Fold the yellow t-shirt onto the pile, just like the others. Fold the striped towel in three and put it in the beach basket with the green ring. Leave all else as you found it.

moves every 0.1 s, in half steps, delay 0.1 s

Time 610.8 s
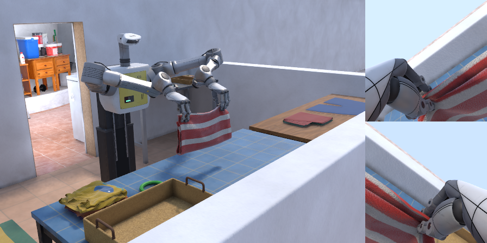C516 R500623678515598485570479432002t516537636i525555636m510556636r489553632e391562670 L550622729515598485430521568000t517461635i526445636m509444637r489448631e547565840

Rt506544478 Lt505459479
Rt506544478 Lt505459479
Rt506544478 Lt505459479
Rt506544478 Lt505459479
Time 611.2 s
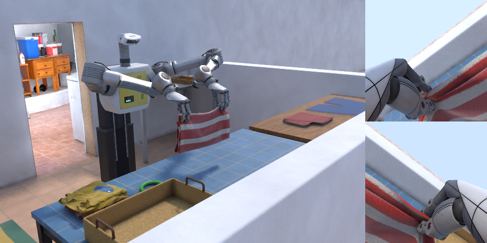C516 R500623677515598485570479432002t516537636i525555636m510556636r489553632e392562670 L550623729515598485430521568000t517461635i526445636m509444637r489448631e547565840

Rt506544478 Lt505459479
Rt506544478 Lt505459479
Rt506544478 Lt505459479
Rt506544478 Lt505459479
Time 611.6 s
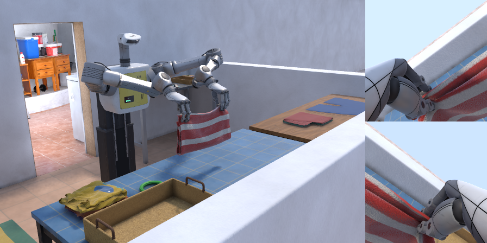C516 R500623677515598485570479432002t516537636i525555636m510556636r489553632e392562670 L550623729515598485430521568000t517461635i526445636m509444637r489448631e547565840

Rt506544478 Lt505459479
Rt506544478 Lt505459479
Rt506544478 Lt505459479
Rt506544478 Lt505459479
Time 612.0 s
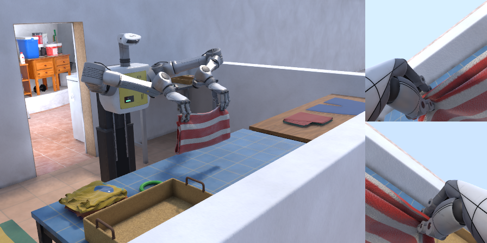C516 R500623677515598485570479432002t516537636i525555636m510556636r489553632e392562670 L550623729515598485430521568000t517461635i526445636m509444637r489448631e547565840

Rt506544478 Lt505459479
Rt506544478 Lt505459479 B500497500
Rt506544478 Lt505459479 B501490500
Rt506544478 Lt505459479 B503482500
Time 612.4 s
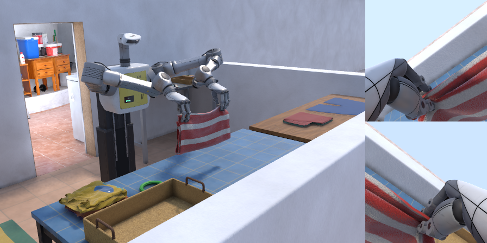C516 R500623677515598485570479432002t516537636i525555636m510556636r489553632e391562670 L550623729515598485430521568000t517461635i526445636m509444637r489448631e547565840

Rt506544478 Lt505459479 B504475500
Rt506544478 Lt505459479 B505468500
Rt506544478 Lt505459479 B506461500
Rt506544478 Lt505459479 B507454500
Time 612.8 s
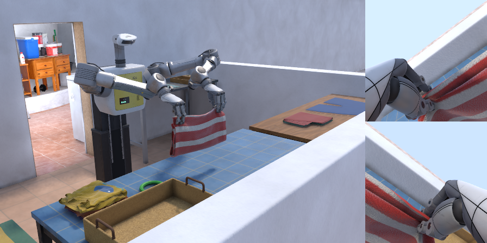C516 R494623669515598485570479432002t516537636i525555636m510556636r489553632e385562662 L544623720515598485430521568000t517461635i526445636m509444637r489448631e541565831

Rt506544478 Lt505459479 B507449501
Rt506544478 Lt505459479 B508444501
Rt506544478 Lt505459479 B509439500
Rt506544478 Lt505459479 B509435500
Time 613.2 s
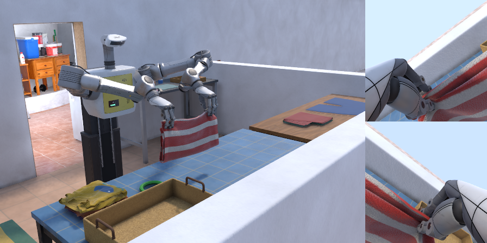C516 R480623649515598485570479432002t516537636i525555636m510556636r489553632e373562644 L529623701515598485430522568000t517461635i526445636m509444637r489448631e528565814

Rt506544478 Lt505459479 B509433500
Rt506544478 Lt505459479 B510431500
Rt506544478 Lt505459479 B511429501
Rt506544478 Lt505459479 B511428501
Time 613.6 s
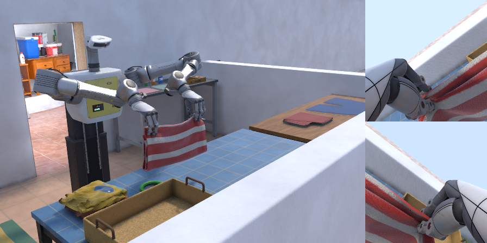C516 R462623625515598485570479432002t516537636i525555636m510556636r489553632e356562621 L511623677515598485430522568000t517461635i526445636m509444637r489448631e511565791

Rt506544478 Lt505459479 B510428500
Rt506544478 Lt505459479 B510429500
Rt506544478 Lt505459479 B510431500
Rt506544478 Lt505459479 B510433500
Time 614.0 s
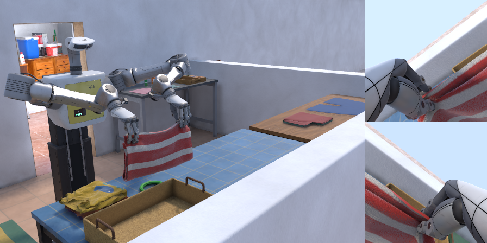C516 R444623600515598485570479432002t516537636i525555636m510556636r489553632e338562596 L493623651515598485430521568000t517461635i526445636m509444637r489448631e492565766

Rt506544478 Lt505459479 B509437500
Rt506544478 Lt505459479 B509441501
Rt506544478 Lt505459479 B508446501
Rt506544478 Lt505459479 B507452500
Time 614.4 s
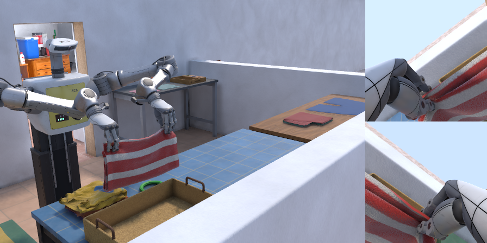C516 R428623578515598486570479432002t516537636i525555636m510556636r489553632e321562573 L477623630516598485429521568000t517461635i526445636m509444637r489448631e476565744

Rt506544478 Lt505459479 B506458500
Rt506544478 Lt505459479 B505464500
Rt506544478 Lt505459479 B504471500
Rt506544478 Lt505459479 B503479500
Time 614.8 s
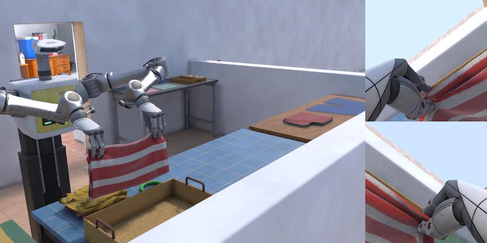C516 R418623564515598486570479432002t516537636i525555636m510556636r489553632e310562558 L467623615516598485429521568000t517461635i526445636m509444637r489448631e465565729

Rt506544478 Lt505459479 B502486500
Rt506544478 Lt505459479
Rt506544478 Lt505459479
Rt506544478 Lt505459479
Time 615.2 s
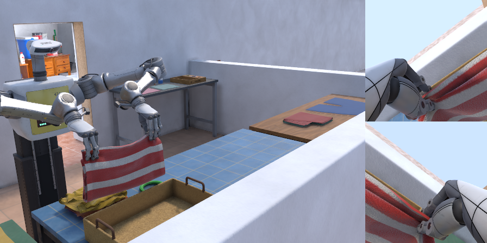C516 R415623560515598486570479432002t516537636i525555636m510556636r489553632e307562552 L464623611516598485429521568000t517461635i526445636m509444637r489448631e461565723

Rt506544478 Lt505459479
Rt506544478 Lt505459479
Rt506544478 Lt505459479
Rt506544478 Lt505459479
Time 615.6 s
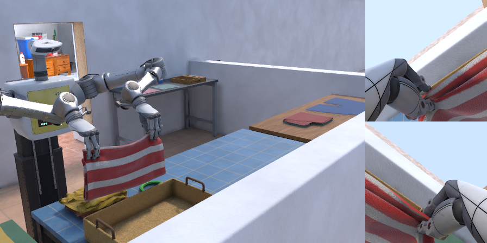C516 R415623560515598485570479432002t516537636i525555636m510556636r489553632e307562553 L465623612515598485429521568000t517461635i526445636m509444637r489448631e461565723

Rt506544478 Lt505459479
Rt506544478 Lt505459479
Rt506544478 Lt505459479
R500498500t506544478 L500498500t505459479
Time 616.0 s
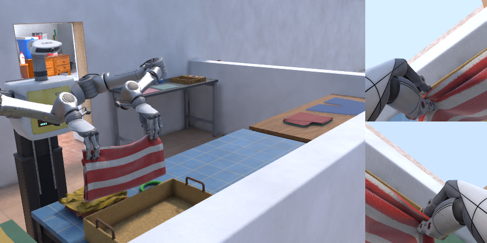C516 R415623560515598485570479432002t516537636i525555636m510556636r489553632e307562553 L464623612515598485429521568000t517461635i526445636m509444637r489448631e461565723

R517500486497500497500t506544478 L517500486497500497500t505459479
R536502469496500495500t506544478 L538502469496500495500t505459479
R550506461494500494500t506544478 L552504458494500494500t505459479
R555504457493500492500t506544478e537522505 L555504455494500494500t505459479
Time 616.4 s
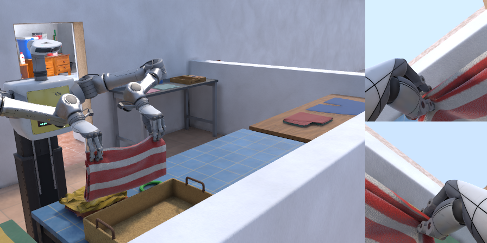C516 R421623556517597484570477432002t516537636i526555636m510556636r489553632e309564553 L470623607517597483430524567000t517461635i526445636m509444637r489448631e461566721

R553504457493500492500t506544478e538520507 L555504457493502492500t505459479m496515492
R552502458493500492500t506544478 L554502459493502492500t505459479e500518468
R552502458493500492500t506544478 L552502460491500492500t505459480e500518466
R552502460491498490500t506544478 L552500458491500492500t505460480e500528460
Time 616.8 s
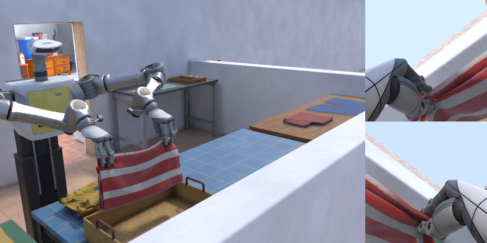C516 R433625546521596479568470433002t516538636i526555636m510556637r489553632e316568554 L482625598522595479432530566000t517460635i526445636m504445636r489448631e462570715

R550506459491498490500t506544478 L551506456491500492500t505460480e499532458
R547510455493500492500t506544478m496485492 L548512455493500492500t505460480
R545512456493500492500t506544478 L545512456493500492500t505460480
R545512456492500490500t506544478 L543512457491500492500t505460480
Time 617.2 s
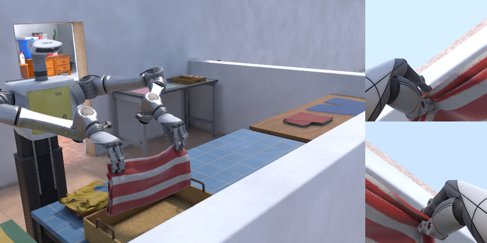C516 R444627537526593475567464435002t516538636i526555636m504556637r489553632e324573556 L494627588526593475433536565000t517460635i526445636m504445636r489448631e461575708

R543512457492500490500t506544478 L543512457491500490500t505460480
R543514457491500492500t506544479e542538518 L543514459491500490500t505460480
R534524468494500494500t506544479e537536517 L534524468t505460480i493523489
R521536481496500495500t506544479 L520534479t505460480
